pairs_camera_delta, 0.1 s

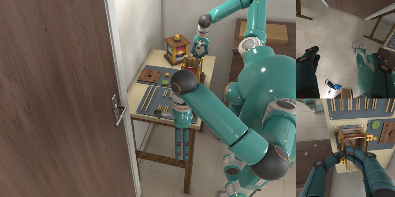R 302 -254 1622, -1 68 73, -95 -22 20, 0, tips 0 -10 145, 12 7 146, -12 7 146. L 108 131 892, 5 74 67, 7 -67 74, 126, tips 0 75 145, 12 -74 147, -12 -74 147. Base. Camera 1111, -5 -75 -66

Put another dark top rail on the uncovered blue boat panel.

R: position x=+14 y=-3 z=+25 rotation rx=+0.5 ry=+0.1 rz=-0.2 thumb thumb_x=+0 thumb_y=+7 thumb_z=-3 index index_x=+0 index_y=-5 index_z=-2 middle middle_x=+0 middle_y=-4 middle_z=-2 | L: position x=+0 y=+0 z=+0 rotation rx=-0.1 ry=+0.0 rz=+0.0 | base forward=+0 left=+0 turn_left=+0.0
